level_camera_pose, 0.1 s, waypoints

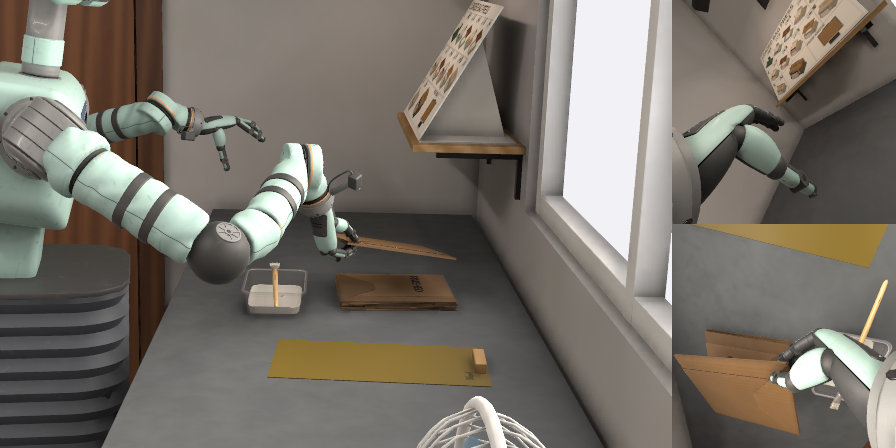R 41 479 1894, 57 34 74, -21 94 -27, 2, tips 13 31 104, 18 46 104, 3 46 104. L -186 394 2323, 53 82 23, -69 57 -44, 81, tips 12 10 103, 18 -89 104, 4 -89 105. Base. Camera 606, 1 23 97, 100 -3 0
R510620723557534574479594473002t500500500i500500500m500500500 L454598831553582523431557456081t500500500i500500500m500500500 B500500500

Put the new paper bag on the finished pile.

R512640723553552567468585459000t502516494i499494497m501496498 Lm499499500
